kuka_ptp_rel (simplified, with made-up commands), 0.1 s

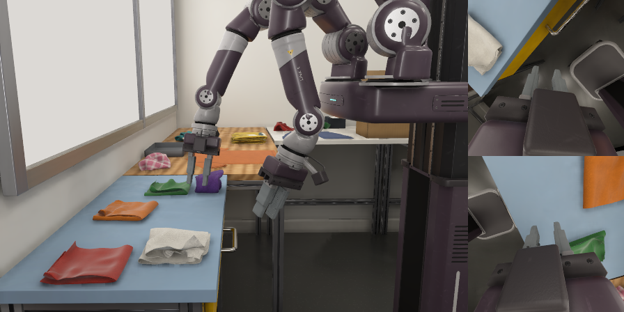R joints -16 37 56 60 24 18 -91, 484 -39 869, 14 17 -98, 99 -10 13, 32. L joints -12 20 80 95 4 -39 -48, 313 143 843, 40 -5 -92, -78 -55 -31, 30. Torso joints 808. Base. Camera 376 994 1136, 1 -98 -19, -100 -1 -1

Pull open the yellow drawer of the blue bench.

L: PTP_REL {A1 -3.72, A2 2.23, A3 0.40, A4 -2.43, A5 2.96, A6 -1.54, A7 -2.05}
